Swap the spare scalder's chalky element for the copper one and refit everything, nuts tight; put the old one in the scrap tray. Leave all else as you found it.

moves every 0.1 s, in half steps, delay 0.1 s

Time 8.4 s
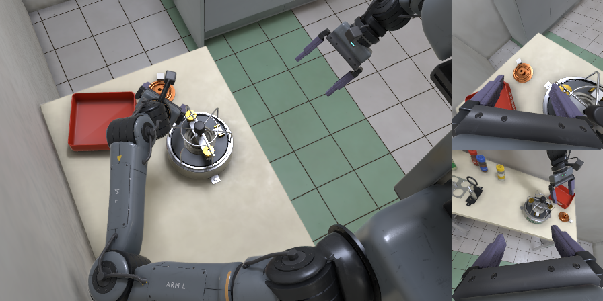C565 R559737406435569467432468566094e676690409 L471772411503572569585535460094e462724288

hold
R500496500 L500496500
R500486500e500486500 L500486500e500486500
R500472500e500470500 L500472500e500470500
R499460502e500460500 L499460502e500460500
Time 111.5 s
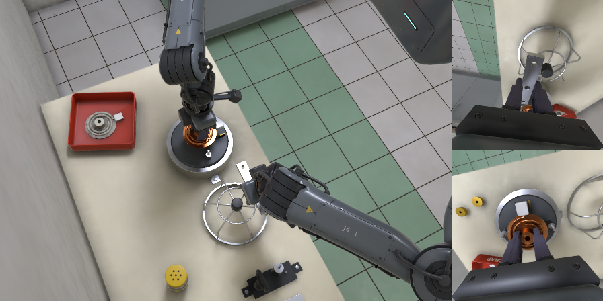C565 R493780391500600500543500410026e491683458 L526772351486594531410500457024e590684284

hold
hold
R500508500
R500520500
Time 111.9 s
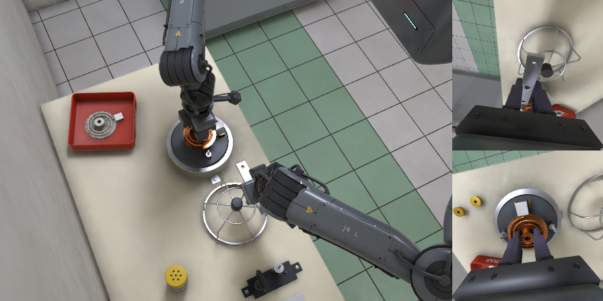C565 R493781391500600500543500410026e491684458 L526772351486594531410500457024e590684284

R502526501
R500524500
R497524501
R498522499
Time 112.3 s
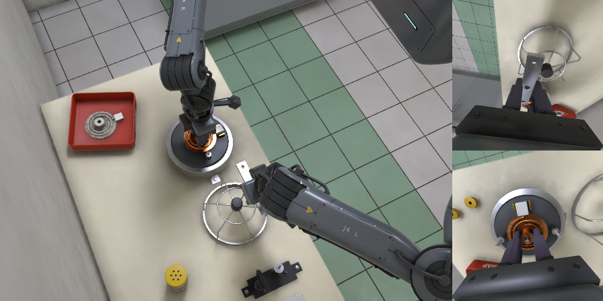C565 R493787391500600500543500410026e492686457 L526772351486594531410500457024e590684284

R502514501
hold
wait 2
R500502500500502500510
R500500500500500500513
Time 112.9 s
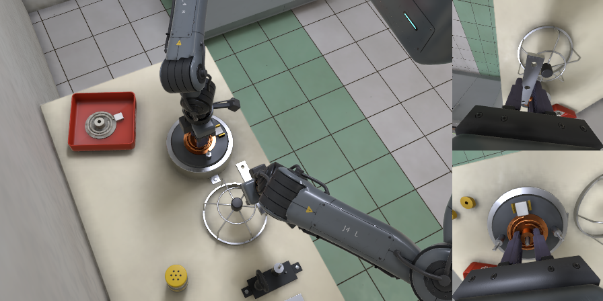C565 R493789391500600500543500410026e493688457 L526772351485594531410500457024e590684284

R500500500500500500500
hold
hold
R500498500
R500484500
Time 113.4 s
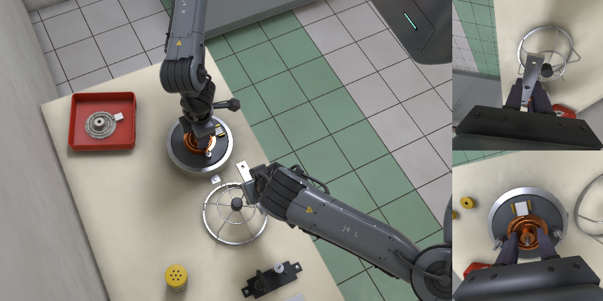C565 R493789391500600500543500410039e493688457 L526772351486594531410500457024e590684284

R500468500500496500500
R499458506500472500500e483468508
R498456515500446500500 L497500505
R495462535500430500500 L480500525
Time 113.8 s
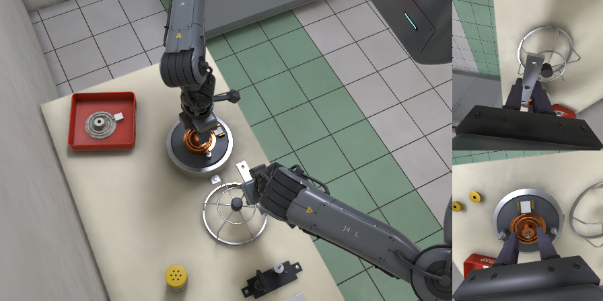C565 R493782392500600500556500417039e491684458 L526772351485594531410500457024e590684284

R495472553500420500500 L462500547
R491484572500416500500 L447498566
R491494579501414498500e489464564 L440500574
R491500584501414498500e492464566 L437500576
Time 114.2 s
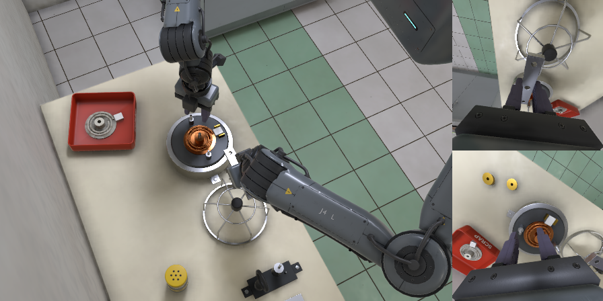C565 R492777405500600500593500464039e487676469 L517772362486594531410500457024e581687290

R489500583500414500500e497468569 L437500576
R491500584500416500500e502470569 L439500575
R492502585500416500500e506468567 L439500575
R490504581500414500500 L441504572
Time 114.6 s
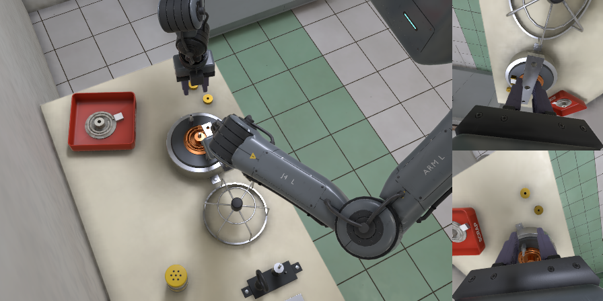C565 R490777423500600500596500529039e487669484 L503773379486594531410500457024e565690304

R492508575500414500500 L447512566
R495522561500414500500 L467524543
R496538545500414500500 L487532518
R497558524500414500500e499510490 L498532499
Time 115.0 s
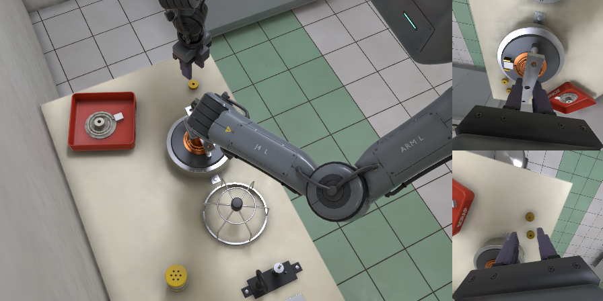C565 R488780438500600500558500581039e489664496 L494777391486594531410500457024e555692319

R498570511500416500500e499528476 L499524497
R499564502499430502500e503536480 L499512497
R502552501499446502500e503532480
R500528500500470500500
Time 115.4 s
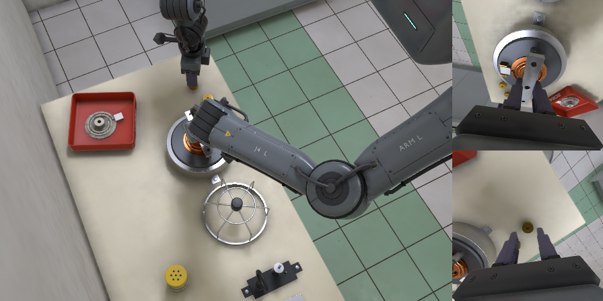C565 R488794441500600500505500600039e489669492 L494781391486594531410500457024e555693321

R498510499500490500500 L500500500
hold
hold
hold
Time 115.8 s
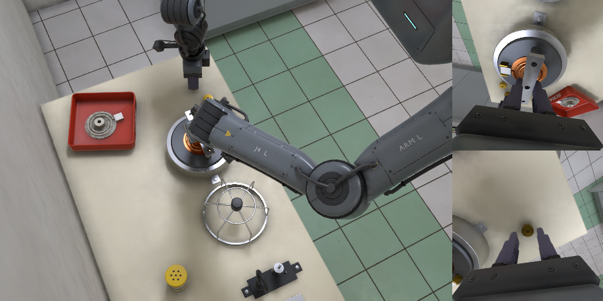C565 R488797441500600500496500600039e489671491 L494781391485594531410500457024e555694321

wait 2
R500516500 L500508500
R500534500 L500518500
R500536500 L500522500
R500528500 L498520499
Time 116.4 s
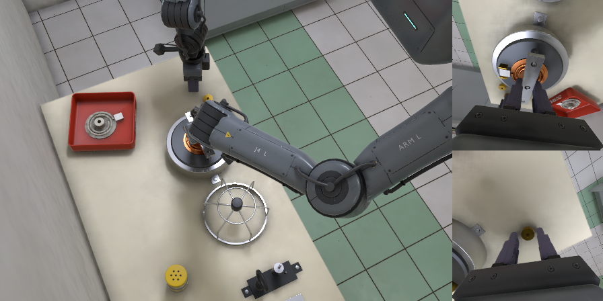C565 R488802441500600500496500600039e490674489 L494784391486594531410500457024e556694322

R498516499e506516501
R500506500 L500504500
hold
R500498500500500500461
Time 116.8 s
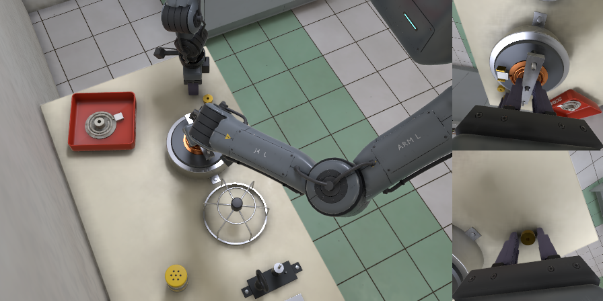C565 R488805441500600500496500600039e491677488 L493785391485594531410500457024e556695323

hold
hold
hold
hold
hold
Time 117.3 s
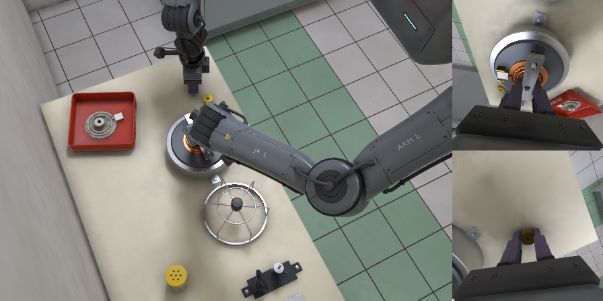C565 R488804441500600500496500600026e491677488 L493785391485594531410500457024e556695323

hold
hold
R500486500 L503502499500500500510
R500468500500494500500 L503500499500500500515
R500454500500464500500
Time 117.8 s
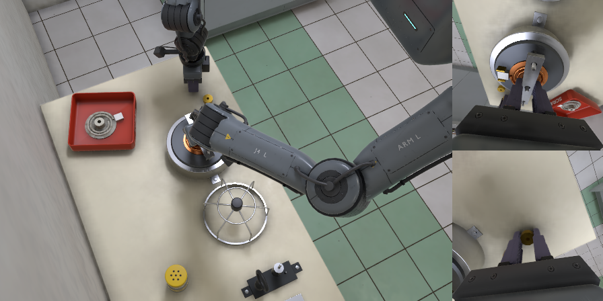C565 R488802441500600500495500600025e491676489 L494785391485594531410500457024e556695322

R499446502500432500500e496466521 L500498500
R500440500500416500500 L500484500
R500438500500410500500e496460518 L500468500
R500438496500406500500e497464517 L498452499500498500500
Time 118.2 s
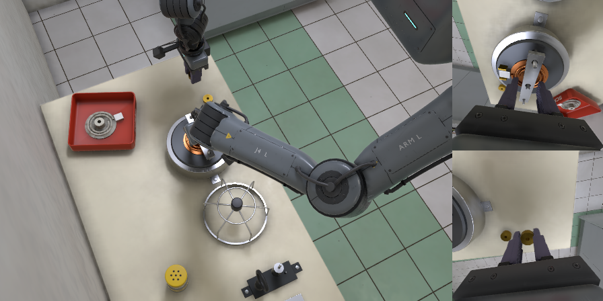C565 R488790441500600500446500584025e489669493 L494783391485594531410500457039e556695322

R500444493500406500500 L501440494498494499500e497476475
R500456481500406500500 L520434472498490499500e511474452
R500468469501406498500e491488480 L534436448500488500500e530478432
R502480452501408498500 L551464428500488500500e550488423
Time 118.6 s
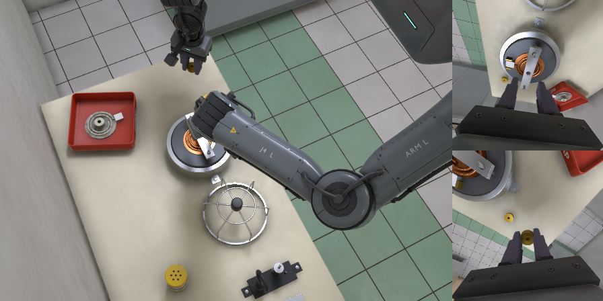C565 R487778438500600500404500527025e488660494 L496769387483594530412500452039e556690315

R501492444500408500500 L559488419500490500500
R499496436500406500500 L564498412501490498500
R500500434500406500500 L564502412501490498500
R500500434500406500500e491506438 L564502412500490500500
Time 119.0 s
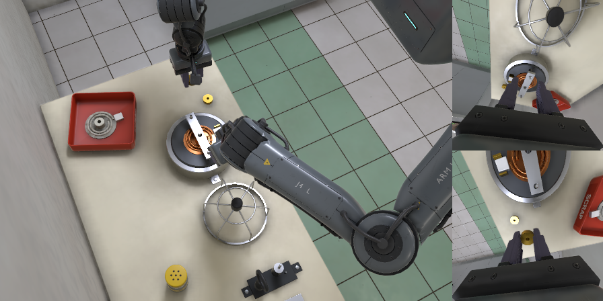C565 R488777425500600500410500457025e485659483 L509766369481594528417500445039e570688298

R499500436500406500500e495506440 L562500414500490500500
R499500436500408500500 L562502414500490500500
R500502439499410502500 L559500416500492500500
R501506453499424502500 L551500433501494498500
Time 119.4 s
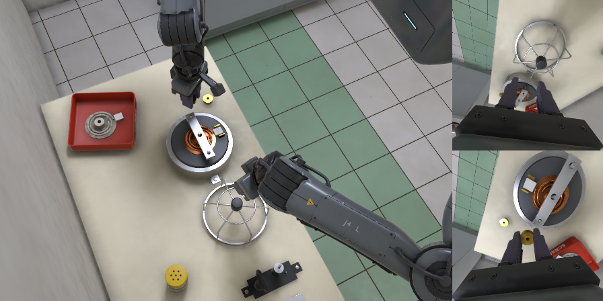C565 R488777411500600500460500408025e483659468 L523766349479594527421499439039e590685284

R500510469500440500500e502480440 L536500449500494500500
R499510476500450500500e505450419 L528502463500494500500
R499506486500468500500e506460438 L516500477
Re503484480 L505500491
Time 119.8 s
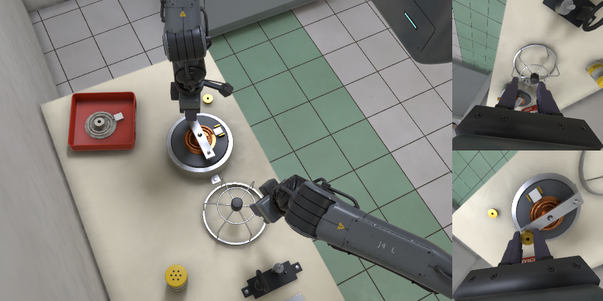C565 R488779403500600500504500400025e483653453 L531766338478594526424500435039e603680278

hold
hold
hold
hold
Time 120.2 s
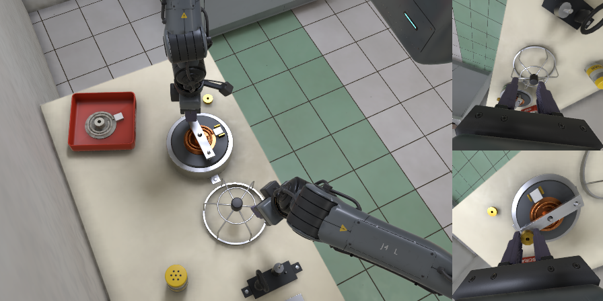C565 R488779404500600500506500400025e484651450 L531766338478594526424500435039e604680278

R500502500
R500506500
R500514500
R500520500e503512488
R500514500
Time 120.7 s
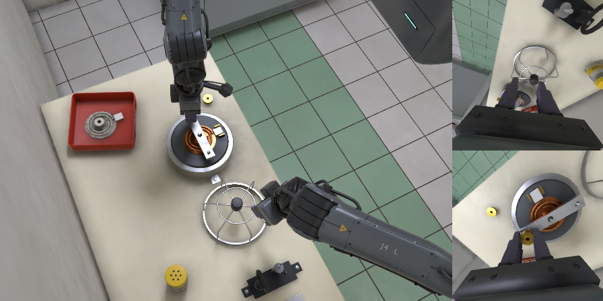C565 R488781404500600500505500400025e484652450 L531766338478594526424500435039e604680278

R500504500
hold
hold
R500504500500546500500
R501504498500592500500e497544547
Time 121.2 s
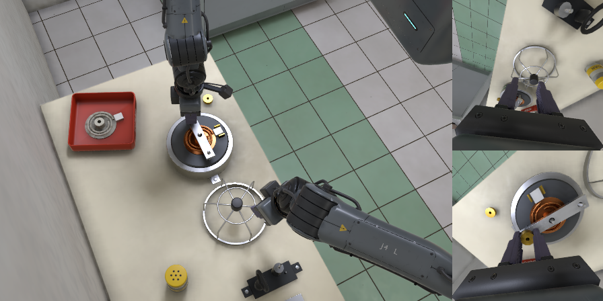C565 R488782404500600500506500400025e484653449 L531766338478594526424500435039e604680278

R501504498500608500500
R501504498500610500500e504558547
R500504500500612500500
R500504500500612500500
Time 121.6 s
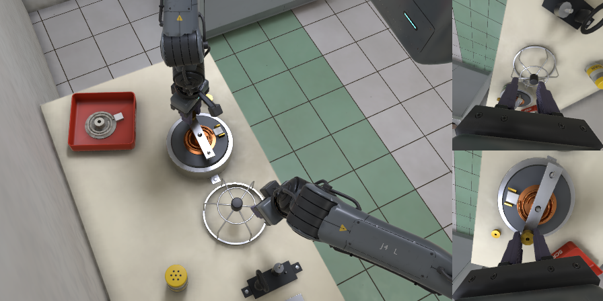C565 R488782404500600500436500424025e484663458 L531766338478594526424500435039e604680278

R500504500500610500500
R500504500500610500500
R500504500500610500500
R500504500500612500500
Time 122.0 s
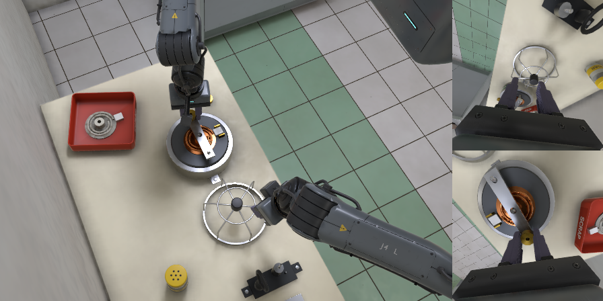C565 R488782403500600500400500497025e486670464 L531766338478594526424500435039e604680278

R500504500500612500500
R500504500499612502500
R500504500500610500500
R500504500500610500500e506516506
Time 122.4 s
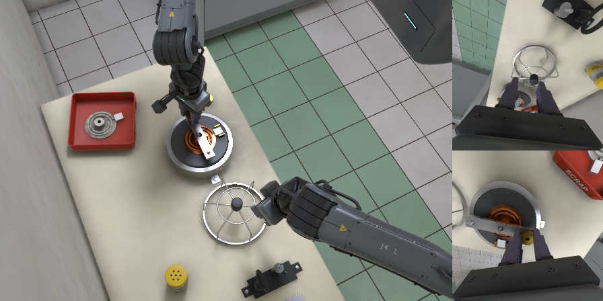C565 R488782404500600500431500573025e488677468 L531766338478594526424500435039e604680278

R500504500500610500500
R500504500500610500500
R500504500500612500500
R500504500500612500500
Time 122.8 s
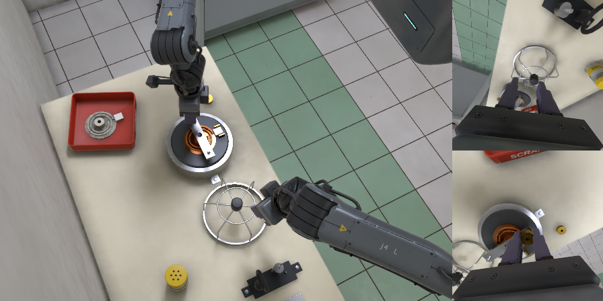C565 R488782404500600500507500600025e490681470 L531766338478594526424500435039e604680278

R500504500500610500500
R500504500500610500500e510520506
R500504500500612500500
R500504500500612500500
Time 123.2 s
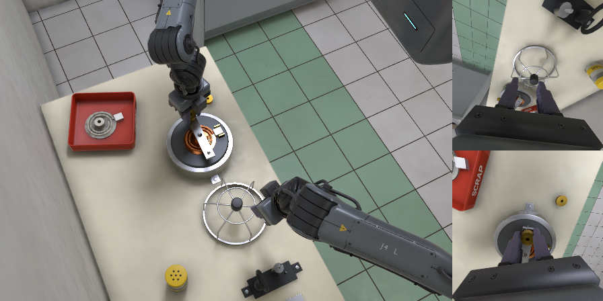C565 R488782404500600500579500561025e492687472 L531766338478594526424500435039e604680278

R500504500500610500500e506508501
R500504500500610500500
R500502500500612500500e504506500
R500502500500612500500e497494498
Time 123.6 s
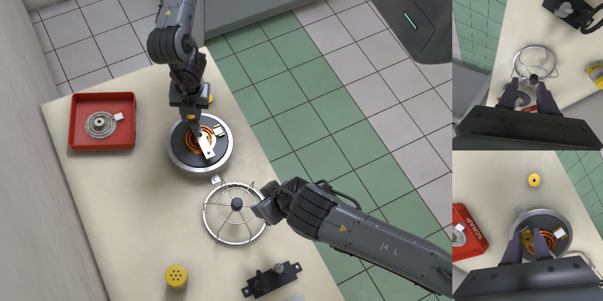C565 R488782404500600500598500482025e494690472 L531766338478594526424500435039e604680278

R500502500500610500500e497494498
R500500500500610500500e497496498
R500500500500610500500
R500500500500602500510
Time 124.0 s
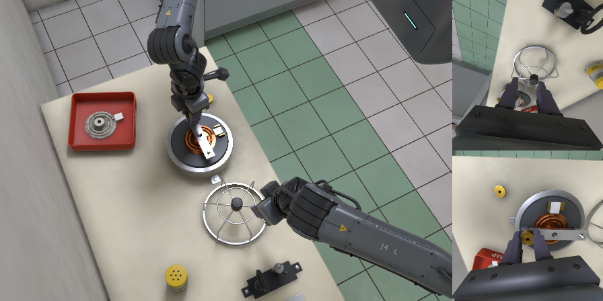C565 R488782404500600500552500414025e493689472 L531766338478594526424500435039e604680278

R500500500500562500500
R500500500500520500500
R500500500500504500500
R500500500500492500500
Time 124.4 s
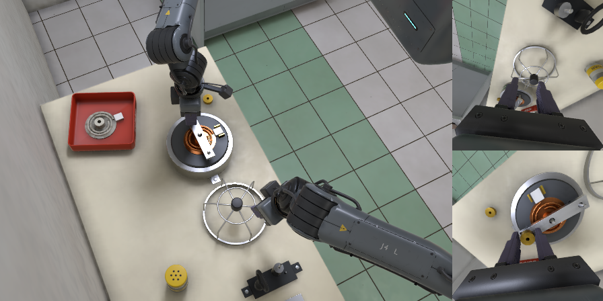C565 R488782404500600500506500400035e495692473 L531766338478594526424500435039e604680278

R500500500500452500500e490484496
R500500500500412500500
R500498500500396500500
R500500500500392500500
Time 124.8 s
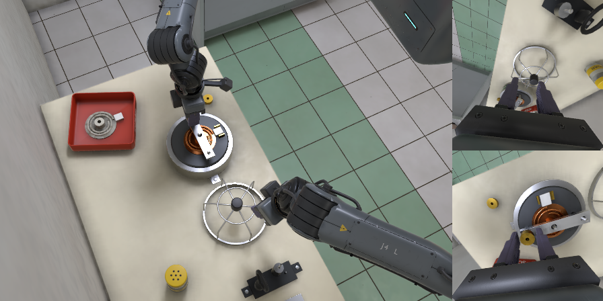C565 R488782404500600500540500408035e494689472 L531766338478594526424500435039e604680278

R500500500500390500500
R500500500500390500500e485472491
R500500500500392500500
R498500499500392500500
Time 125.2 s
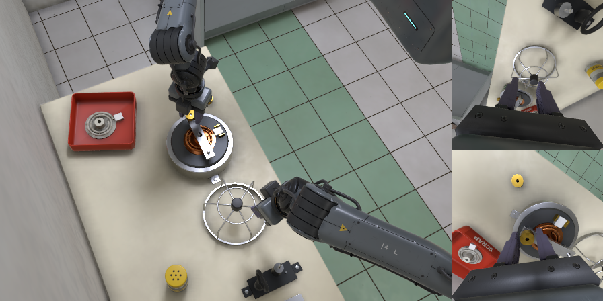C565 R488782404500600500595500468035e491684471 L531766338478594526424500435039e604680278

R500500500500390500500
R500500500500390500500
R500500500500392500500e488470485
R500500500500392500500
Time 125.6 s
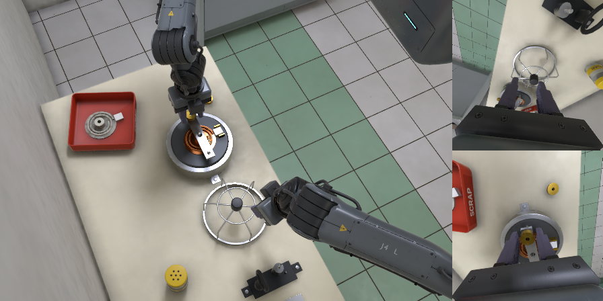C565 R488782404500600500587500549035e488679469 L531766338478594526424500435039e604680278

R500498500500390500500
R502500501500390500500
R500500500500392500500e491470480
R500500500500392500500
